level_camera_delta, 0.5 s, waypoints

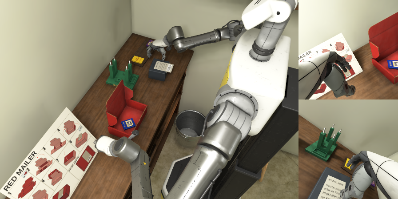R 70 1065 1181, 0 100 0, -89 0 45, 74, tips 11 6 133, 26 96 135, 7 96 135, -11 44 71. L -157 1021 519, 0 98 20, 90 9 -42, 51, tips 13 -17 134, 25 -85 136, 7 -84 135, -11 -43 72. Base. Camera 2014, 2 79 62, 100 -2 0

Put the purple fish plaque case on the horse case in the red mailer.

R482521705501522501500t500500500i500500500m500500500r500500500 L500500500500500500499t500500500i500501499m500501500r500500500 B500500500
